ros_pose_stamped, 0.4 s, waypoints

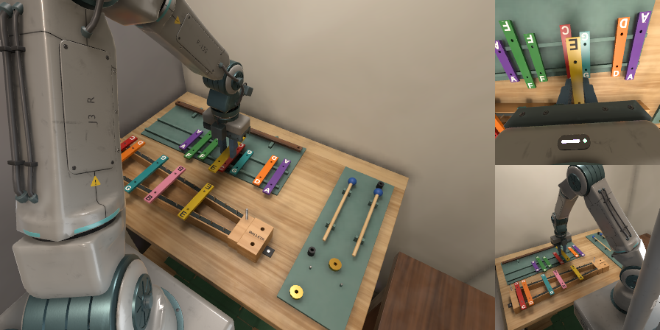R 503 118 903, 0 -1 -100, 4 -100 1, 20. Camera 67 -213 1436, 58 36 -73, 53 -85 1
pose: {position: {x: 0.5026, y: 0.1180, z: 0.9030}, orientation: {x: 1.000, y: 0.020, z: -0.002, w: 0.004}}
gripper: {position: 0.0202}

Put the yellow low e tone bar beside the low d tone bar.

pose: {position: {x: 0.4085, y: 0.2524, z: 0.9032}, orientation: {x: 1.000, y: 0.008, z: -0.004, w: 0.004}}
gripper: {position: 0.0132}
